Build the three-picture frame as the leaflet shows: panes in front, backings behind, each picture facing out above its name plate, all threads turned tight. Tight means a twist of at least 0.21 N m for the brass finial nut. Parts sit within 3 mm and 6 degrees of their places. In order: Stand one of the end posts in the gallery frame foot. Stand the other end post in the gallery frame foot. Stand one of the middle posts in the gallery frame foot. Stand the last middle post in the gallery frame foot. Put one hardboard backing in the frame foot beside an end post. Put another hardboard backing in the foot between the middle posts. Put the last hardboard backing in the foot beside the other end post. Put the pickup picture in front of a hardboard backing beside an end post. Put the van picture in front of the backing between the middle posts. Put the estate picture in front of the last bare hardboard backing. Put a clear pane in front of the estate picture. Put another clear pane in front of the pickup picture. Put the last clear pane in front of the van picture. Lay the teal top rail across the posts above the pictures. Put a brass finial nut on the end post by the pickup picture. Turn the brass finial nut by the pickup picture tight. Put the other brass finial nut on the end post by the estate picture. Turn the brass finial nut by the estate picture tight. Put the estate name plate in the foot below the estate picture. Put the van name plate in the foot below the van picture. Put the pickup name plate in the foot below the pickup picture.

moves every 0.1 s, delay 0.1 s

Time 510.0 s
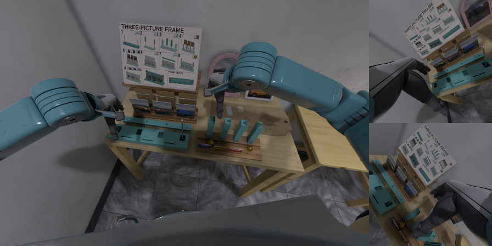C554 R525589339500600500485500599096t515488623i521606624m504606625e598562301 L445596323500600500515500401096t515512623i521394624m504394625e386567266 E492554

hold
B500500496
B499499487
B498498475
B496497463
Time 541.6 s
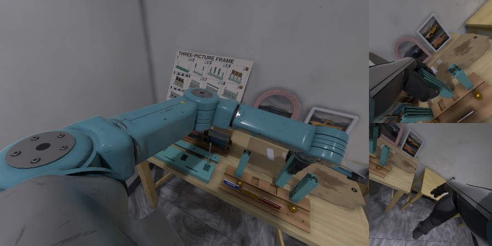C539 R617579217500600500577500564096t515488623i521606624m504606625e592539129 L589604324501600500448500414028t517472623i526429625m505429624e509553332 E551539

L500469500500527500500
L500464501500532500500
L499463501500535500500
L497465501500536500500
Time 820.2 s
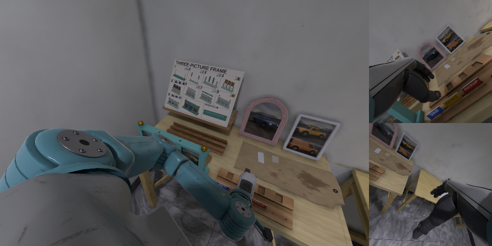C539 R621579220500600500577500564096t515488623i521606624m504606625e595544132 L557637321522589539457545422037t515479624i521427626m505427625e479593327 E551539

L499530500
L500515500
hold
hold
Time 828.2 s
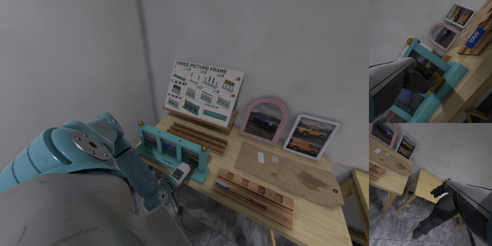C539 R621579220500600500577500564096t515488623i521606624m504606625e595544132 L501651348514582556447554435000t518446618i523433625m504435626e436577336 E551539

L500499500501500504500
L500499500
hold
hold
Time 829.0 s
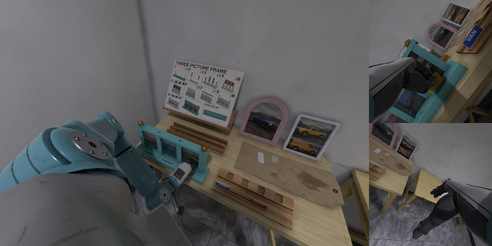C539 R621579220500600500577500564096t515488623i521606624m504606625e595544132 L501651348512582556444552436000t518446618i523433625m504435626e436577336 E551539

L500502499
L500501499
L499500498
L499500498
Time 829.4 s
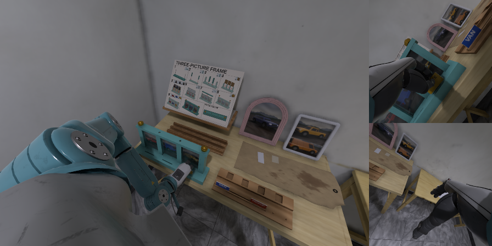C539 R621579220500600500577500564096t515488623i521606624m504606625e595544132 L501652347513582556444553436000t518446618i523433625m504435626e436577336 E551539

L500502499
L501503501e504500502
hold
hold
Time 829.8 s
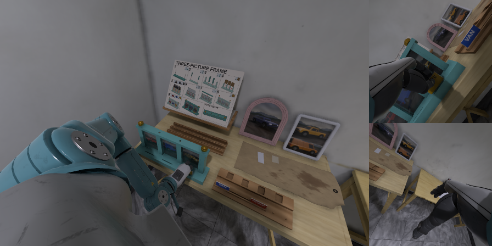C539 R621579220500600500577500564096t515488623i521606624m504606625e595544132 L501653347513582556444553436000t518445618i523433625m504435626e437578336 E551539

hold
L500497500501500501500
L501494501502500503500
L502494502504500506500
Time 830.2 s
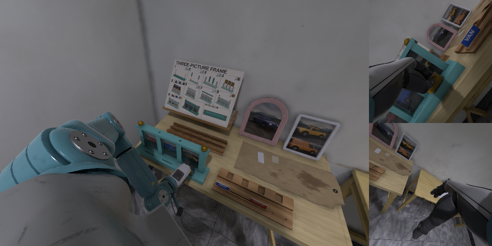C539 R621579220500600500577500564096t515488623i521606624m504606625e595544132 L501652347513582556444553436000t518445618i523433625m504435626e437577337 E551539

L502496502505499507500
L501498501503499505500
hold
hold
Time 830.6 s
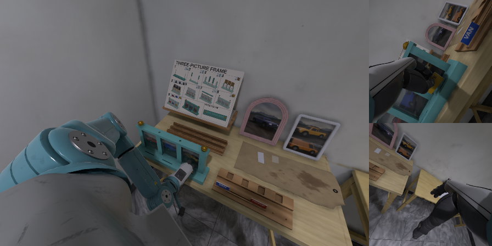C539 R621579220500600500577500564096t515488623i521606624m504606625e595544132 L501650348506580560440551438000t518445618i523433625m504435626e439578337 E551539

hold
L499503500500500499500
L499505500499500497500
L500505500
L500503500
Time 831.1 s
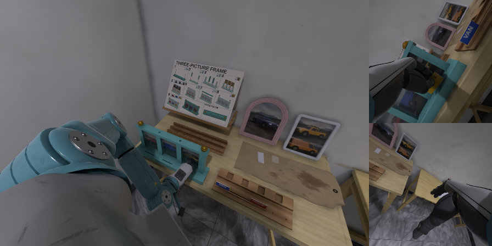C539 R621579220500600500577500564096t515488623i521606624m504606625e595544132 L501651348507580560441552438000t518445618i523433625m504435626e438578337 E551539

hold
L499501499
L499500498
L499501498
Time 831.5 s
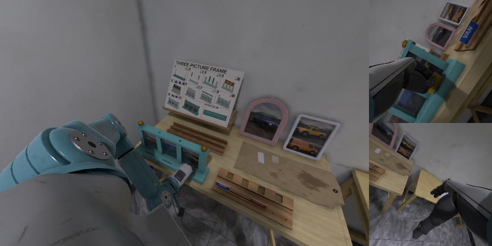C539 R621579220500600500577500564096t515488623i521606624m504606625e595544132 L501652348508580560442552438000t518445618i523433625m504435626e439579336 E551539

hold
L500502501
hold
hold
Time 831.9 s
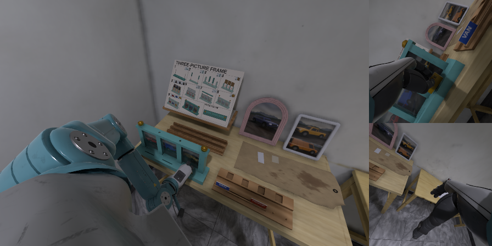C539 R621579220500600500577500564096t515488623i521606624m504606625e595544132 L501653347508580560442552438000t518446618i523432625m504435626e439579336 E551539

hold
L502500500500503500500
L503500500499506500500
L502501501499505500500
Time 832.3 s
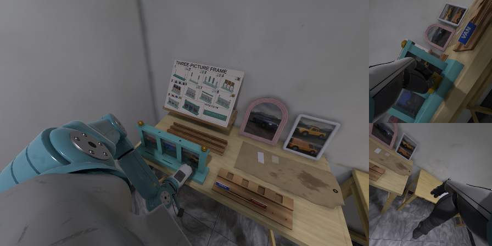C539 R621579220500600500577500564096t515488623i521606624m504606625e595544132 L502653347509580559440552439000t518446618i523433625m504435626e438579336 E551539

L501501501499502498500
L501501500499498498500
L501501498499493498500
L501501497499490499500
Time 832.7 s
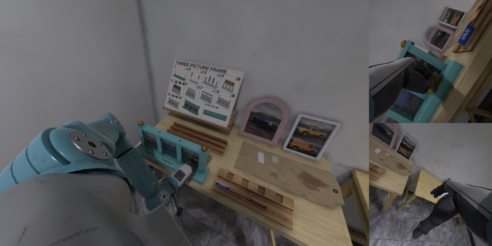C539 R621579220500600500577500564096t515488623i521606624m504606625e595544132 L502653348511581558441552439000t518446618i523433625m504435626e438578336 E551539

L500502497499491499500
L499502499499498498500
L498502502498506497500
L497503503496507496500
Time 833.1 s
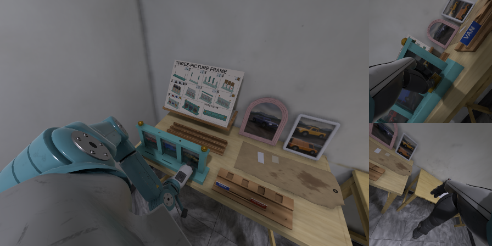C539 R621579220500600500577500564096t515488623i521606624m504606625e595544132 L502654347509581558447553434000t517446618i523433625m504434626e440581335 E551539

L498503503495503496500
L498505502494501497500
L499506502495500499500
L499505501497500500500
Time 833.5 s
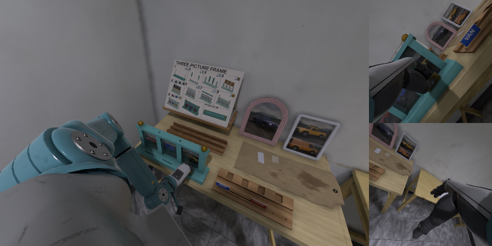C539 R621579220500600500577500564096t515488623i521606624m504606625e595544132 L501655348516585551446551433000t517445618i523432625m504434626e436577336 E551539

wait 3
Lt500501501i500497500m500497500
Lt500502501
hold
Lt500503501i499497499m500497499
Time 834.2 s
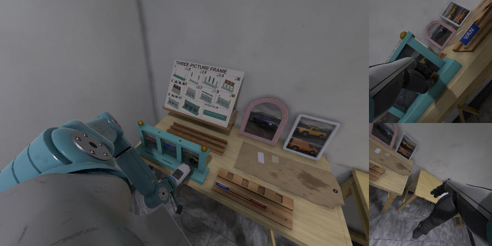C539 R621579220500600500577500564096t515488623i521606624m504606625e595544132 L501656348516585550446549432000t517445618i523430625m504432626e436577336 E551539

Li500497500m500496500
Li500498500
Lt500501501
Lt501500500
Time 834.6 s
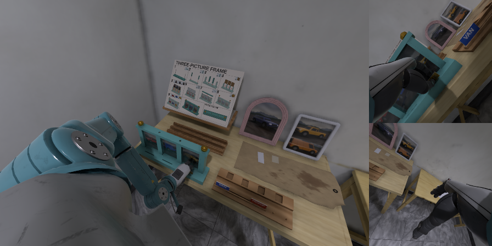C539 R621579220500600500577500564096t515488623i521606624m504606625e595544132 L501656348516585550446550432004t517446618i522427625m504428626e436577336 E551539

Lt501499500
hold
Lt501499500
Lt500499500
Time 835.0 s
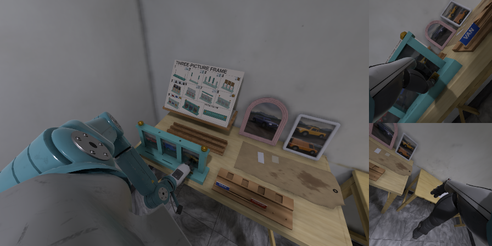C539 R621579220500600500577500564096t515488623i521606624m504606625e595544132 L501656348516585550446549432003t518446618i522427625m504428626e436577336 E551539

Lt499500500
L500499500
L499499499i499500500m500499499e502498502
L499493498500499500500
L500485498500498500500
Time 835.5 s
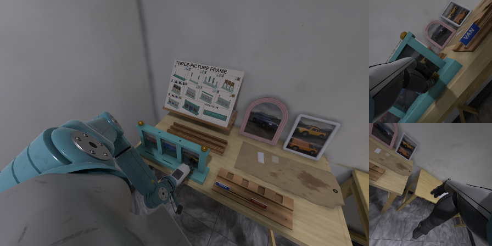C539 R621579220500600500577500564096t515488623i521606624m504606625e595544132 L501656348516585550446549432003t517445618i522427625m504427626e436577336 E551539

L500478492500496500500
L500473480499494499500
L513477474498495498500
L538487477496498497500e526517500
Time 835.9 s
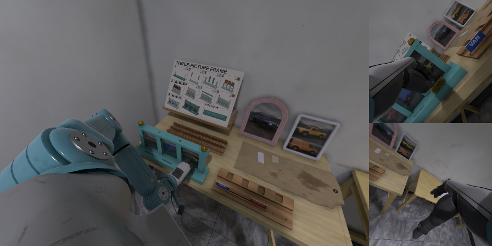C540 R621579220500600500577500564096t515488623i521606624m504606625e595544132 L501648344513586550450549429003t517445618i521426625m504427625e435575337 E551539

L557495481495499496500e540524499
L565496484494500495500e545523497
L563498484494500495500e545521494
L560501485494501495500
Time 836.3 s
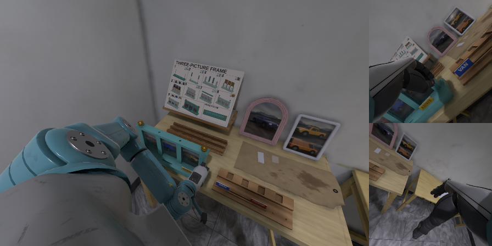C540 R621579220500600500577500564096t515488623i521606624m504606625e595544132 L521644335517588544454547424003t517445618i521427625m504427625e449583336 E551539

L546508488496501497500
L526517493498500498500
L509519497
L501511499
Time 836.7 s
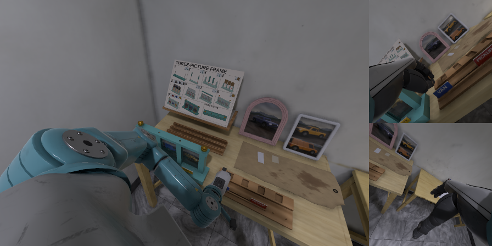C539 R621579220500600500577500564096t515488623i521606624m504606625e595544132 L540647330521590539456544422003t517445618i521427625m504427625e463590332 E551539

hold
hold
hold
L499509501
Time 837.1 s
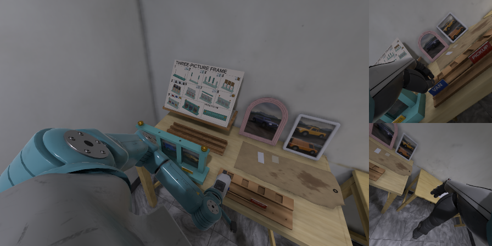C539 R621579220500600500577500564096t515488623i521606624m504606625e595544132 L541650330522589539457545422003t517445618i521427625m504427625e464592331 E551539

L499517501
L499518501e503503497
L500514500500501500500
L501508500
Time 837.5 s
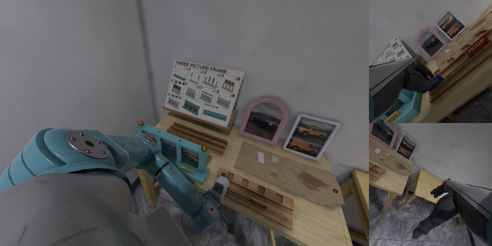C539 R621579220500600500577500564096t515488623i521606624m504606625e595544132 L540656330522589539456545422003t517445618i521427625m504427625e464593330 E551539

hold
hold
hold
Li501503501m500503501
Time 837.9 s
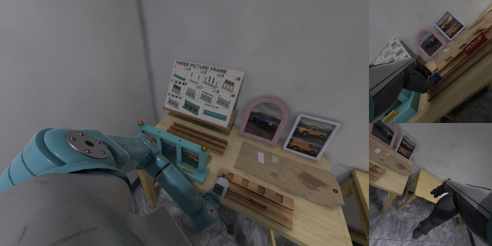C539 R621579220500600500577500564096t515488623i521606624m504606625e595544132 L541658330522590539456545422003t517445618i521427625m504427625e465593329 E551539

Li501504500
Li501504500
Li500505499m500504500
Li500505500m500504500
Lt500500499i500505499m500504499
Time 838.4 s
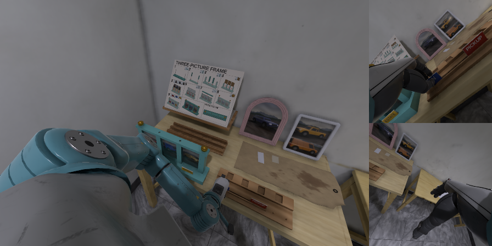C539 R621579220500600500577500564096t515488623i521606624m504606625e595544132 L541658330522590539456545422000t517445618i523431625m504430626e465593329 E551539

Li500505499m501505499
Lt501499498i500505498m501505498
Lt501497498i500505499m501505499
Lt501496498m500505499
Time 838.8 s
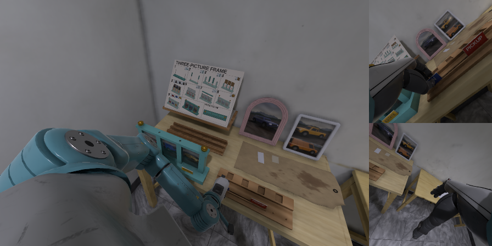C539 R621579220500600500577500564096t515488623i521606624m504606625e595544132 L541658330522589539456545422000t517447618i523434625m504434626e465593329 E551539

Lt500496499
hold
hold
L498487500
L494475500500500501500
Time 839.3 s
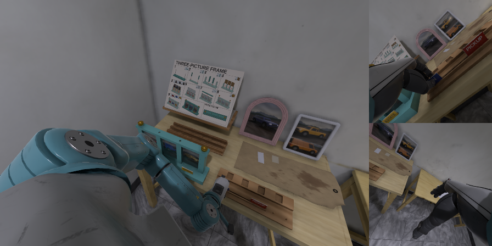C539 R621579220500600500577500564096t515488623i521606624m504606625e595544132 L541657330522589539456545422000t517447619i523434625m504435626e465593329 E551539

L476473499501501502500
L457480500503503503500
L444489508504504503500e457476514
L440496518504503503500e454470513
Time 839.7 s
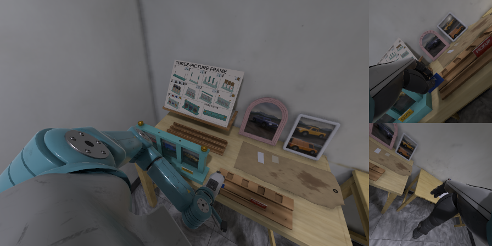C539 R621579220500600500577500564096t515488623i521606624m504606625e595544132 L531648330521589540453545424000t517447619i523434625m504436626e456588333 E551539

L441499526503503503500e453466510
L443500529503503504500e454463507
L444501531504504504500e458462503
L444501532504504504500e462462500
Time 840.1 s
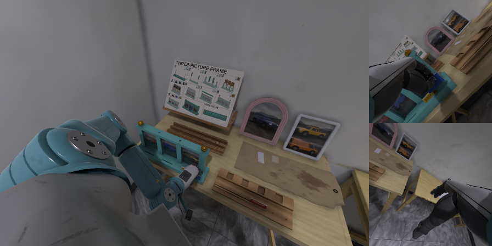C540 R621579220500600500577500564096t515488623i521606624m504606625e595544132 L506647339518588543447546428000t517447619i523434625m504436626e437575338 E551539

L443501532504503503500
L446500532503503503500
L456502529503503503500
L468505525502502502500
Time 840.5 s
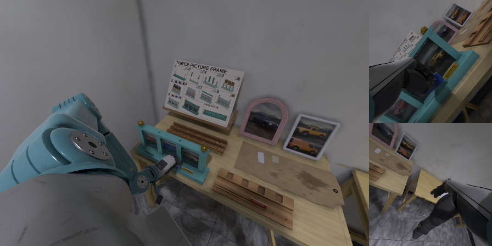C540 R621579220500600500577500564096t515488623i521606624m504606625e595544132 L483647353517587547441547434000t517447619i523434625m504436626e422559337 E551539

L485508520501501501500
L498508515
L503505508
hold
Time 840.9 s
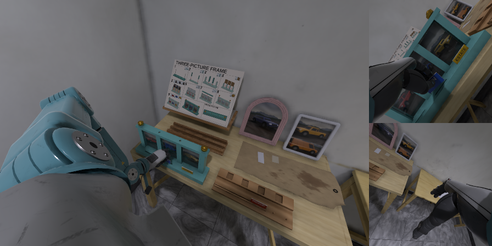C540 R621579220500600500577500564096t515488623i521606624m504606625e595544132 L475649362516586548439547436000t517447619i523434625m504436626e420556336 E551539

hold
hold
L501501500501496497500
L502502499501493494500
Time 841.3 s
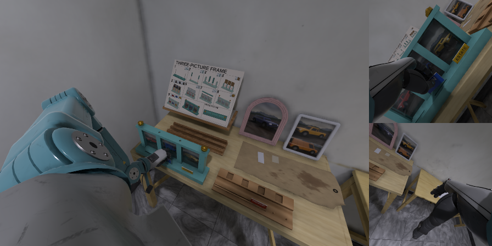C539 R621579220500600500577500564096t515488623i521606624m504606625e595544132 L475650362516586548440547436000t517447619i523434625m504436626e420557336 E551539

L501502499501494495500
L500501500
hold
hold
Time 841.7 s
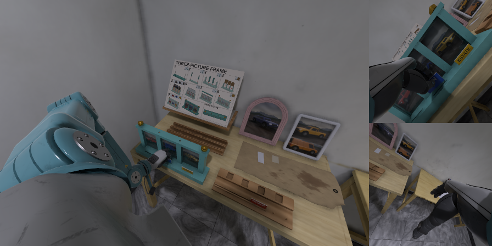C539 R621579220500600500577500564096t515488623i521606624m504606625e595544132 L476650362517584551447551433000t517447619i523434625m504436626e422560336 E551539

L501502500500499500500
L501503500500498500500
L501504500
L500503500
hold
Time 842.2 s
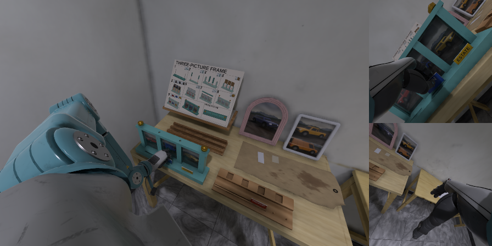C539 R621579220500600500577500564096t515488623i521606624m504606625e595544132 L476651362517584551448551432000t517447619i523434625m504436626e422561336 E551539

L499500498
L499500497
L499501498
L499502500
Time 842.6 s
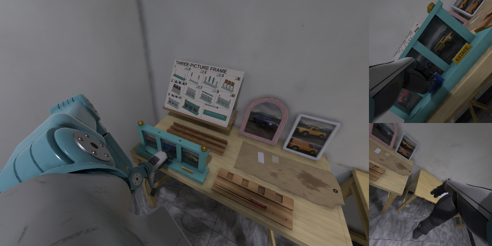C539 R621579220500600500577500564096t515488623i521606624m504606625e595544132 L476652362517584551448551432000t517447619i523434625m504436626e422561336 E551539

L500502501
hold
hold
hold
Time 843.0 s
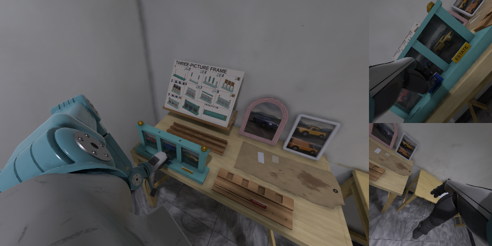C540 R621579220500600500577500564096t515488623i521606624m504606625e595544132 L476652362517584551448551432000t518447619i523434625m504436626e423562336 E551539

L502500501499502501500
L504500501498504502500
L503501501498504501500
hold
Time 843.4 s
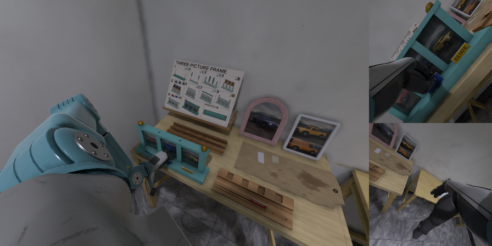C539 R621579220500600500577500564096t515488623i521606624m504606625e595544132 L477652362517585549446550433000t517447619i523434625m504436626e422561336 E551539

L501501500499498499500
L501501498499493498500
L501501497499491498500
L500502497499491499500
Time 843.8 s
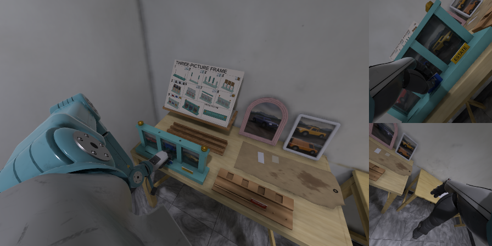C539 R621579220500600500577500564096t515488623i521606624m504606625e595544132 L477653362516586549448549430000t517447619i523434625m504436626e423562336 E551539

L500502499499498498500
L499503502498505497500
L498503503496506496500
L497504503495503496500
